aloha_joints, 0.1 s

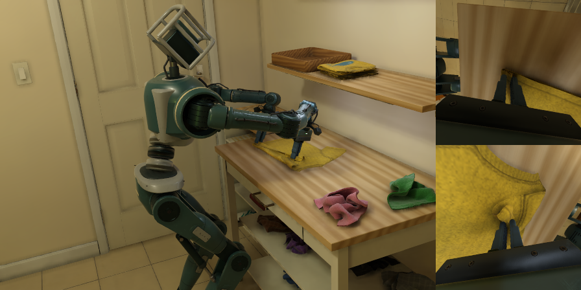R joints 74 17 -83 67 90 -100 -68, 480 -93 806, -35 -1 -94, -83 -47 31, 9. L joints 71 33 -80 81 93 -103 -41, 436 171 806, -42 0 -91, 91 -1 -42, 10. Torso joints 329. Base. Camera -390 -1686 1524, 30 89 -33, 93 -35 -9
[1.232, 0.567, -1.396, 1.416, 1.615, -1.806, -0.716, 0.09, 1.300, 0.305, -1.446, 1.168, 1.577, -1.748, -1.191, 0.08, 0.329, 0.000, 0.000, 0.000]

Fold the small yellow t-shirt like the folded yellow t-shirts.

[1.234, 0.571, -1.392, 1.423, 1.613, -1.803, -0.713, 0.17, 1.302, 0.305, -1.445, 1.174, 1.572, -1.745, -1.187, 0.17, 0.329, 0.000, 0.000, 0.000]
